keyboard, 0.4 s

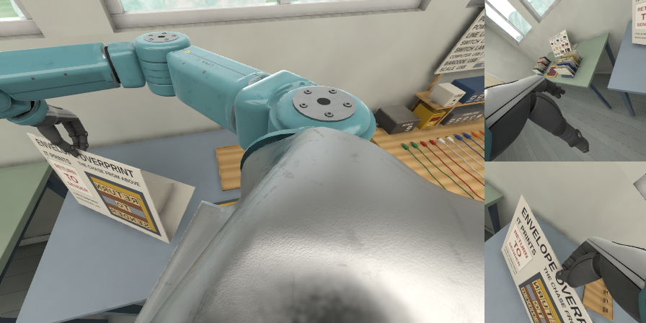R -420 365 336, 1 98 -22, -5 22 97, 0, tips 17 41 123, 17 54 125, 6 49 124. L -468 307 -235, 0 100 0, 94 0 -34, 96, tips 15 12 123, 21 -106 124, 4 -106 125. Base. Head -70 51. Camera 686, 0 77 63, 100 0 0

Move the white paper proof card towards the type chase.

R> f11 thumb -1 0 1 middle 0 2 1
